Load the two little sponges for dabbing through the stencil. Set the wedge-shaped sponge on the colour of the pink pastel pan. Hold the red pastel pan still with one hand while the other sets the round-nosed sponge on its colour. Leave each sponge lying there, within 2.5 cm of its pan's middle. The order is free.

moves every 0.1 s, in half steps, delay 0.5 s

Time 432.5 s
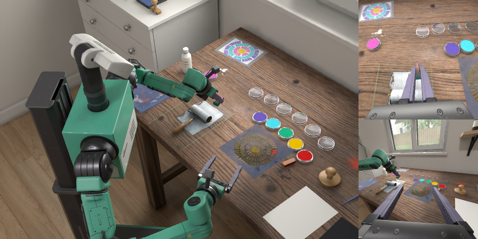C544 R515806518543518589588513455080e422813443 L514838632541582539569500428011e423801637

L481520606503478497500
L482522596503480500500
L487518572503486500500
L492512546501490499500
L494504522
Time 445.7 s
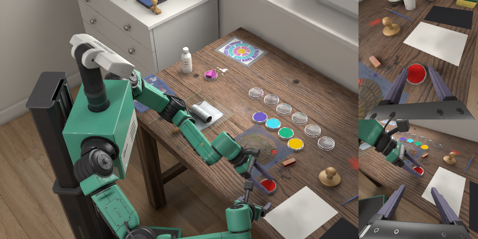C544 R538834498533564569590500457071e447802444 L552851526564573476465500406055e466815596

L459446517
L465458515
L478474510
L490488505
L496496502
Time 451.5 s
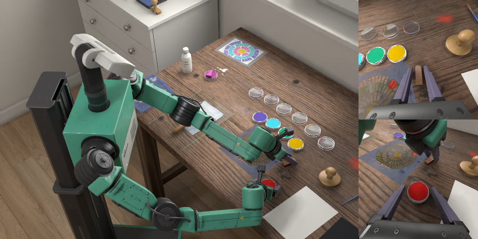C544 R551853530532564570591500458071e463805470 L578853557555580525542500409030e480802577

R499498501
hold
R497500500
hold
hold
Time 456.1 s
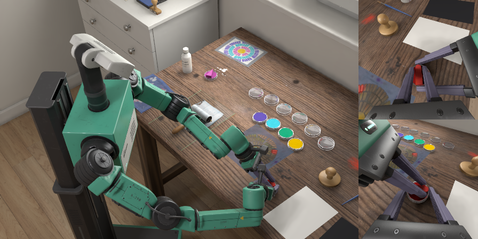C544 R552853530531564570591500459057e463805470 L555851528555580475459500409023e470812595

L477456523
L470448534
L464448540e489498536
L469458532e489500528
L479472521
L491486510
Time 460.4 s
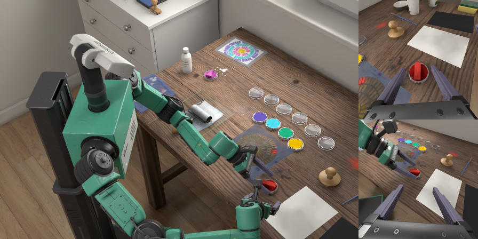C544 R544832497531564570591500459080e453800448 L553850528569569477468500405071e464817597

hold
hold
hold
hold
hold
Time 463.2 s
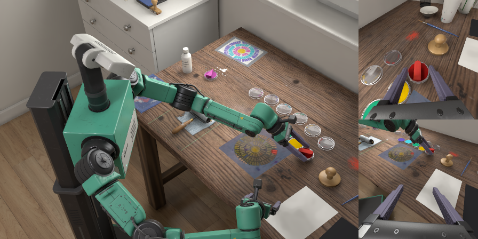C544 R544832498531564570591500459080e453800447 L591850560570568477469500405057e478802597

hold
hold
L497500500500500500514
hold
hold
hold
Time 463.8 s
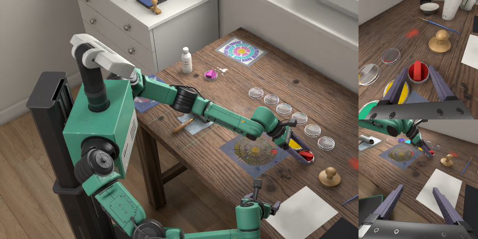C544 R544832498531564570591500459080e453800447 L592853560570568477469500405057e479802594

L497498500
L496492502
L493484502
L489468504
L483454507
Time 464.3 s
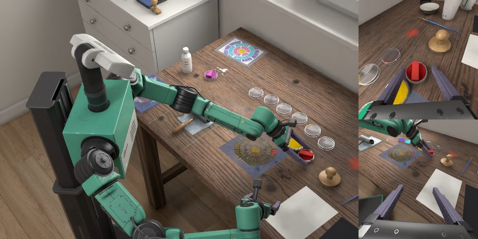C544 R544832498531564570591500459080e453800447 L592853560570568477469500405071e479802594

L475436507
L468426509
L464424511
L465430512
L472448507e493496520
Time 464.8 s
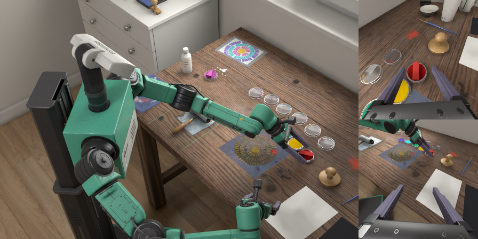C544 R544832498531564570591500459080e453800447 L591850561570568477469500405071e478803597

L483468504
L492486501
L497494500
hold
hold
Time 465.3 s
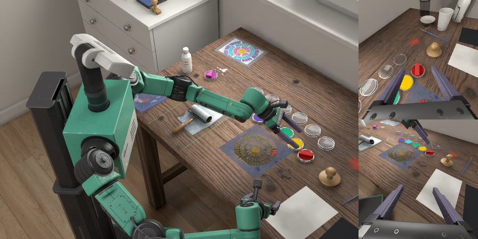C544 R544832498531564570591500459080e453800447 L582831563570567477469500405071e474801609

hold
hold
hold
hold
hold
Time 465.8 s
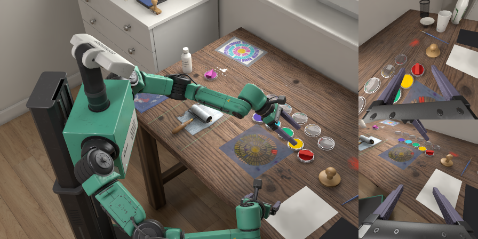C544 R544832498531564570591500459080e453800448 L581828564570568477469500405071e474801610

hold
hold
hold
hold
hold
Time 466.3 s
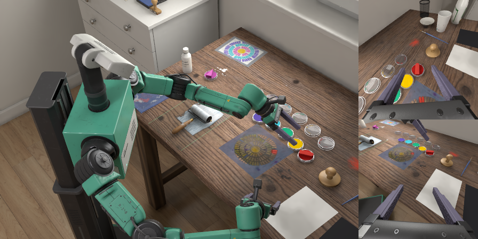C544 R544832498531564570591500459080e453800447 L581828564570568477469500405071e474801610

done
